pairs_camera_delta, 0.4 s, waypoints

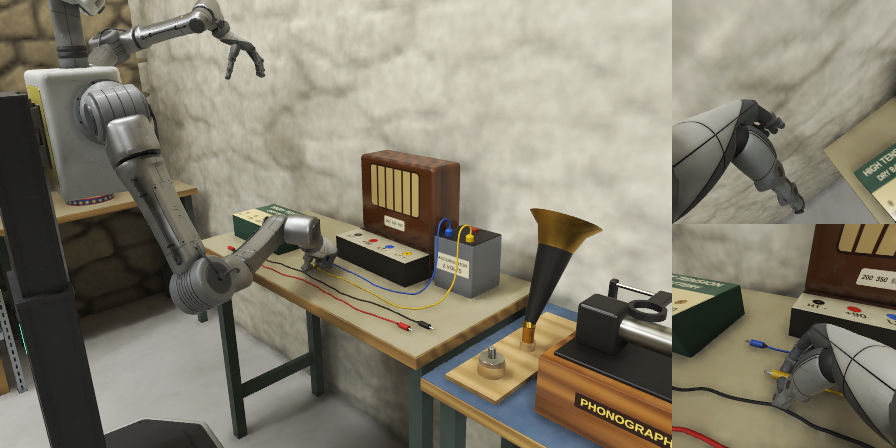R -65 126 1574, -27 72 64, 77 -24 60, 0, tips 18 39 121, 20 61 122, 7 47 76, -11 43 68. L -309 -510 1859, 5 95 31, -82 21 -53, 104, tips 9 10 133, 25 -112 135, 7 -113 135, -11 -113 131. Base. Camera 610, -5 -95 -31

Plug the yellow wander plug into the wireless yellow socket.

R: position x=-1 y=-18 z=-13 rotation rx=+0.0 ry=+0.0 rz=+0.1 grip=+1 thumb thumb_x=+2 thumb_y=+21 thumb_z=-9 index index_x=+3 index_y=-19 index_z=-11 middle middle_x=+0 middle_y=+0 middle_z=-5 ring ring_x=+0 ring_y=+1 ring_z=-5 | L: position x=+0 y=+0 z=+0 rotation rx=+0.1 ry=+0.0 rz=+0.1 | base forward=+0 left=+0 turn_left=+0.0
